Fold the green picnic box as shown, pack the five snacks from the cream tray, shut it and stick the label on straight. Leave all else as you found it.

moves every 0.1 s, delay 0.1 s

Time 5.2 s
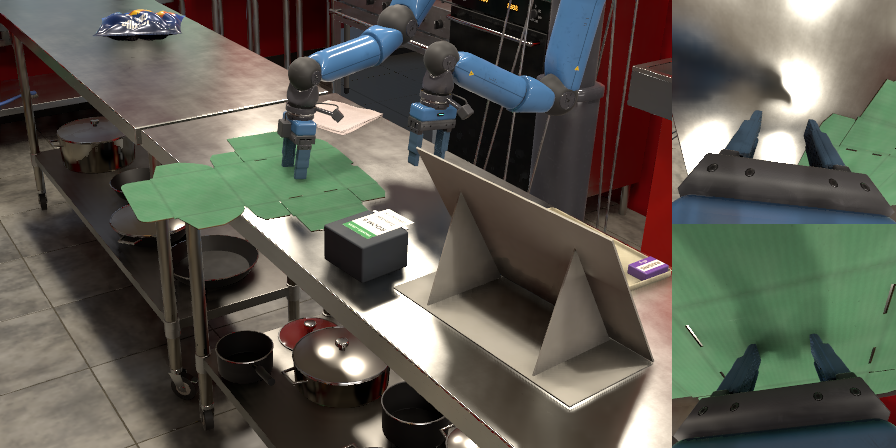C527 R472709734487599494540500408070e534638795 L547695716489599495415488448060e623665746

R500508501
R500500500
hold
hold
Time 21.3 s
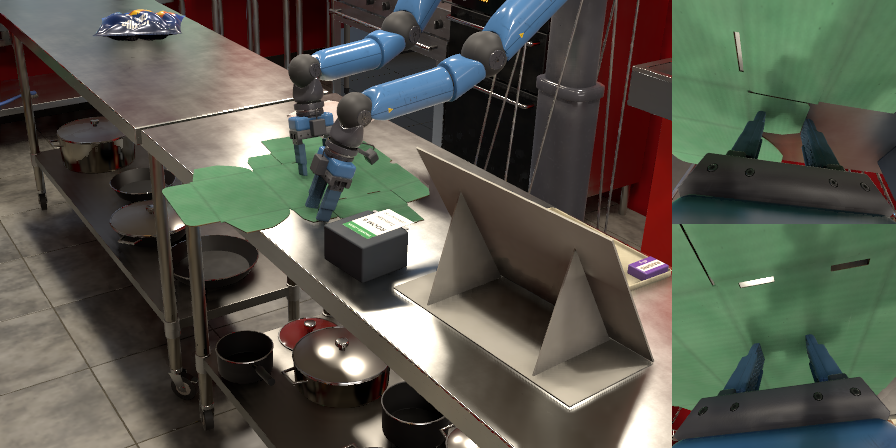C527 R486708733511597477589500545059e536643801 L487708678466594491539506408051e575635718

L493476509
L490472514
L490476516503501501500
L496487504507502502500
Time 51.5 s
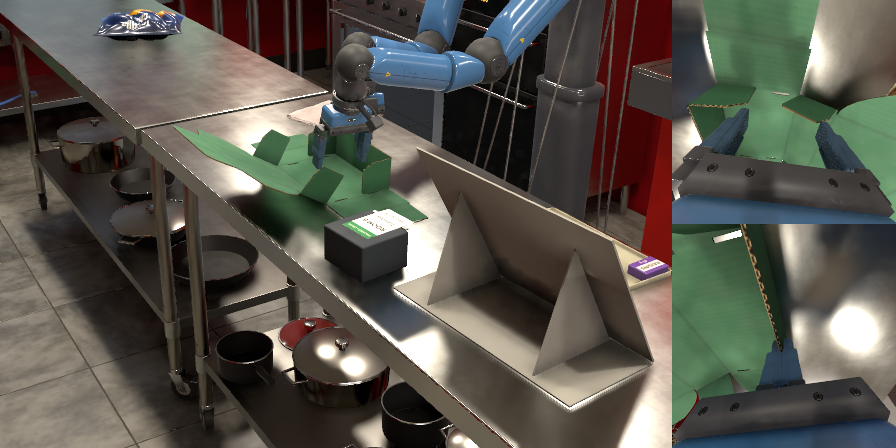C527 R513697736508597476587505548003e556657811 L500686697488598517411497454094e578640722

R496499497 L516516510503500496464
L509520506
L503523504
L498520504
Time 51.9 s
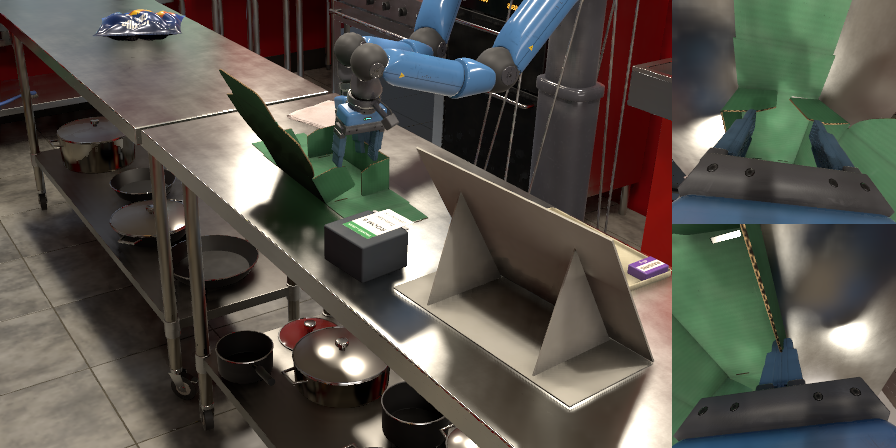C527 R513696735512597479588499548003e553655809 L507688700489598518411498454068e584645724

L495516506
L493512508
L493511509
L495510507
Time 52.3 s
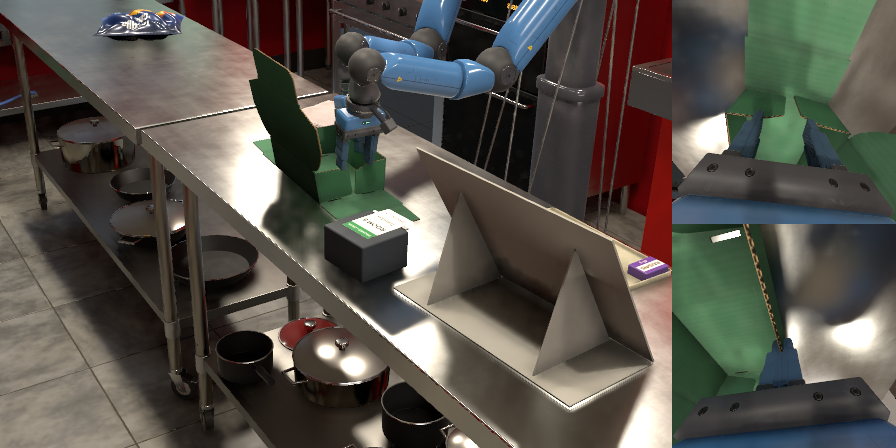C527 R512697735509597478589502545003e554656809 L507690702490598518412500453056e583645725

hold
hold
hold
hold
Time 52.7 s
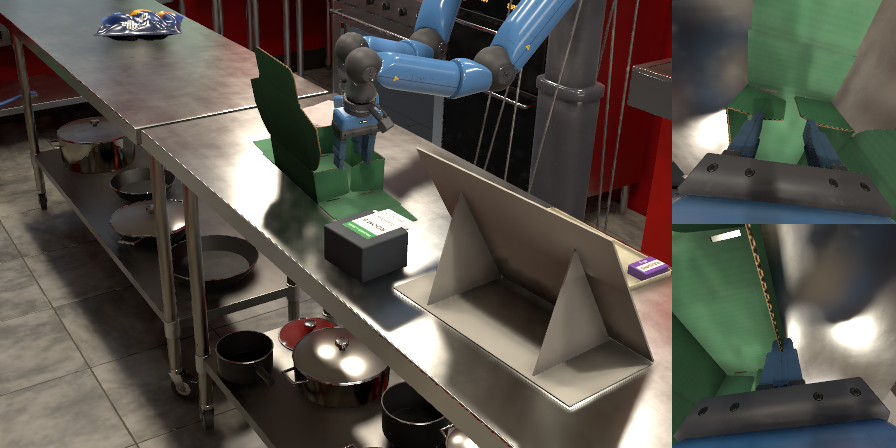C527 R511697735509597478589502545003e554656809 L506691704491598519412501453057e582645726

R500500499501498496500 L498508500
R499500499502498494500 L498506500
R499500499503498494500 L499504501
R499501499503498495500 L499503501
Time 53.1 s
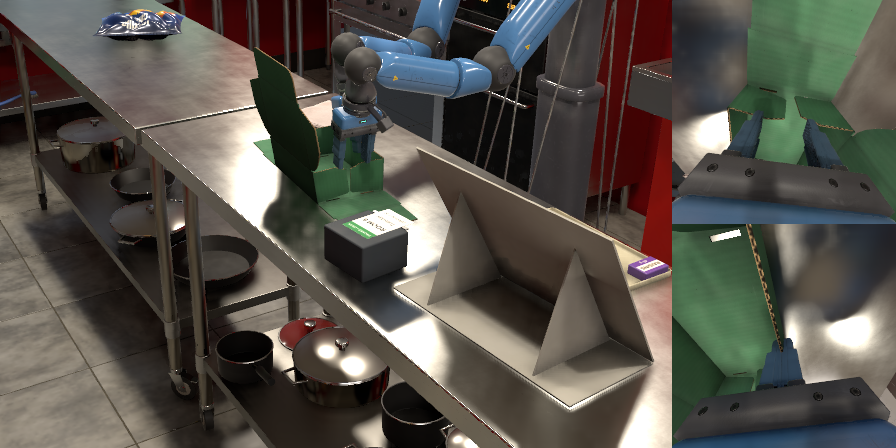C527 R511696735513597479589497545003e552655808 L506690704491598519412501453057e582645726

R500501499502498496500 L500504501
L501507501
L502509501
L501510501
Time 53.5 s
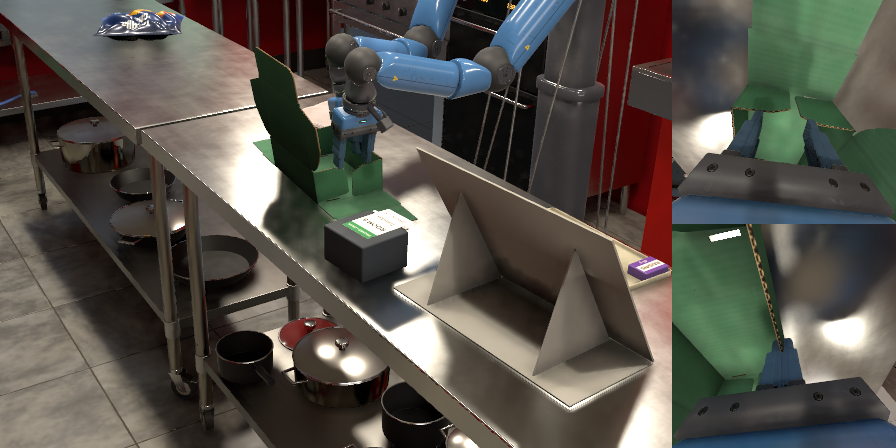C527 R510696734516597481589494545003e550653806 L506691704491598519411501454057e582645726

L501510500
hold
hold
hold
L499505500501501499500
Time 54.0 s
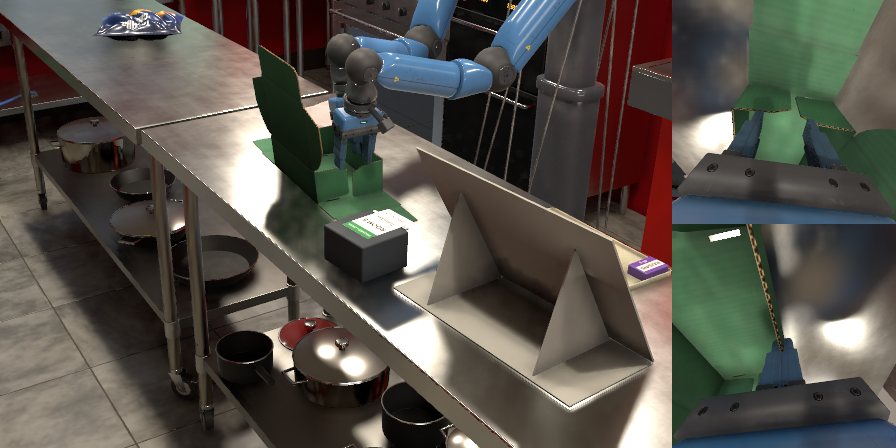C527 R511697734516597481589494545003e551653806 L506691704491598519411501454057e583645726

L499502500501503499503
L497498499
L494494497500502500514
L489492493500501501500
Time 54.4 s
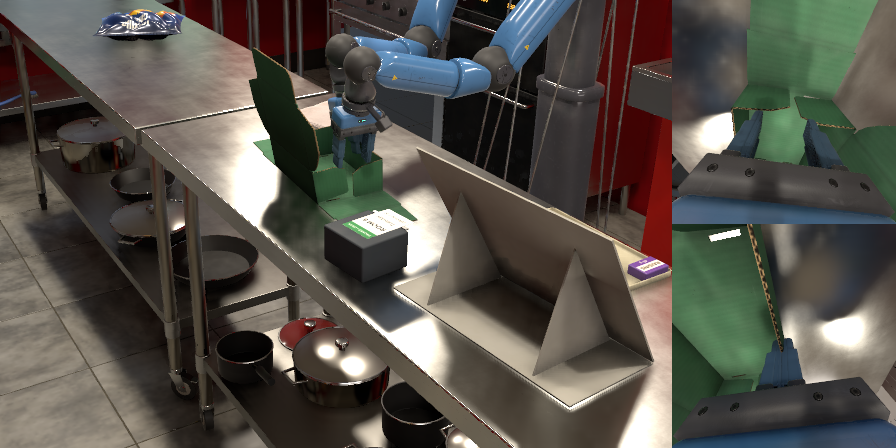C527 R511696734517597481589493545003e550653806 L505690704492598519410501456058e582644726

L485491490499500502531
L485489487499500503500
L487484486499500504509
L493476489498500504500
